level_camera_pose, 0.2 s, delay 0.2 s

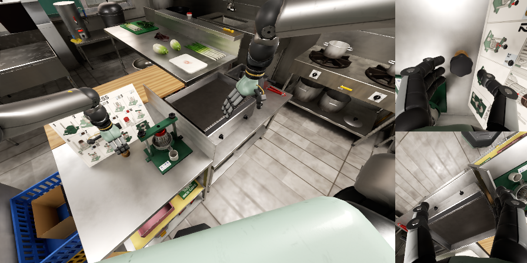R 184 394 440, 0 100 0, -97 0 -24, 126, tips 0 -75 145, 23 74 147, 0 74 147, -23 74 147. L -411 632 420, 0 100 -1, -68 0 74, 65, tips 0 42 145, 23 -40 147, 0 -40 147, -23 -40 146. Base. Camera 727, 0 78 63, 100 0 0
R546599360500600500403500476126t500500500i500500500m500500500r500500500 L397658355500600499432500574065t500500500i500500500m500500500r500500500 B500500500

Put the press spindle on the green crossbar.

L397664355499600499432500574051t500491500i500507500m500509500r500509500
